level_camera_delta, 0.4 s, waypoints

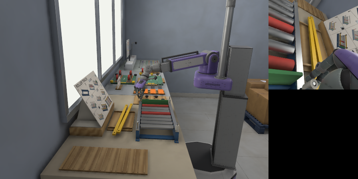R 58 526 1520, -1 100 -2, -60 -2 -80, 9, tips 15 36 121, 24 60 122, 6 59 123, -8 28 65, -16 31 57. Base. Camera 633, 0 29 96, 100 -1 0

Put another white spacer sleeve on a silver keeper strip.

R500518500500500500502t500499500i500501500m500501500r500500500l500500501 B500500500
